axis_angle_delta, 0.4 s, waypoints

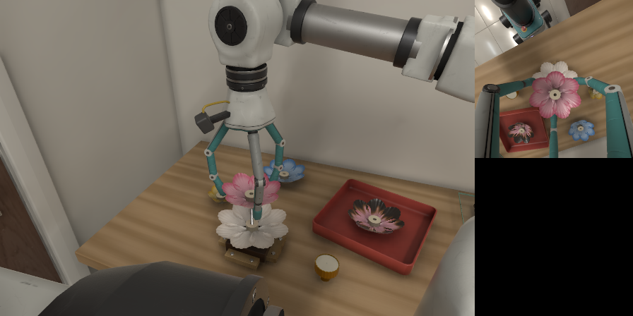R 467 -16 124, 0 0 -100, 89 45 0, 88, tips 0 -50 200, 44 26 200, -44 25 200. Camera 20 -143 487, 81 27 -52, 29 -96 -4

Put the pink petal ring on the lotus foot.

position: 0.0 0.1 -0.7; rotation: -0.59 -0.29 0.75 0.7; gripper: 8.6; thumb: 0.0 0.2 0.0; index: 0.0 -0.1 0.0; middle: 0.0 -0.1 0.0
